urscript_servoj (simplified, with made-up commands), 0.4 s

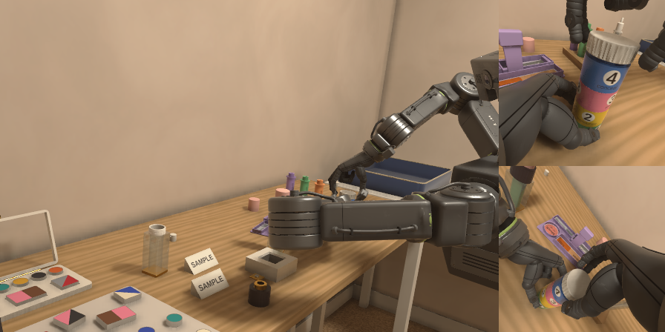R joints 137 25 -117 125 86 -53 79, 419 1 118, -1 -1 -100, 91 41 -2, 51, tips 12 7 104, 20 71 105, 5 71 105, -8 34 55, -18 33 48. L joints 84 53 -102 134 26 -33 124, 419 2 18, -10 -78 -61, -99 14 -1, 35, tips 13 -15 104, 21 -62 105, 6 -63 105, -9 -36 47, -18 -35 43. Torso joints 537. Base. Camera -162 1094 432, 63 -75 -21, -75 -66 10
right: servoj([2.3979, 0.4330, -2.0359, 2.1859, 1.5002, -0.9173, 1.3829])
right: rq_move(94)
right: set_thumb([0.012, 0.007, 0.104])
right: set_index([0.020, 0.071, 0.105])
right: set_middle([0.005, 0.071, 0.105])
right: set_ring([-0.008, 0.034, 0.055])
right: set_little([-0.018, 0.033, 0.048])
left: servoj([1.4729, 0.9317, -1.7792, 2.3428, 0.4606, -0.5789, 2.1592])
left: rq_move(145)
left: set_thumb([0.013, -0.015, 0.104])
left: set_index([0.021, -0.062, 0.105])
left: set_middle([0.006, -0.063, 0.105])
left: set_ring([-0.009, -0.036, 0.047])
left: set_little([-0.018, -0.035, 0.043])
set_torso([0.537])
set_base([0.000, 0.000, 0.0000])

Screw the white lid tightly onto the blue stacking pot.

right: servoj([2.0276, 0.6318, -1.7729, 1.9746, 2.0431, -0.8698, -0.1813])
right: set_thumb([0.012, 0.008, 0.105])
right: set_ring([-0.008, 0.034, 0.056])
right: set_little([-0.018, 0.033, 0.049])
left: servoj([1.4674, 0.9307, -1.7793, 2.3409, 0.4546, -0.5782, 2.1602])
left: rq_move(192)
left: set_thumb([0.015, -0.049, 0.092])
left: set_index([0.018, -0.044, 0.101])
left: set_middle([0.005, -0.045, 0.099])
set_base([0.000, 0.000, -0.0001])
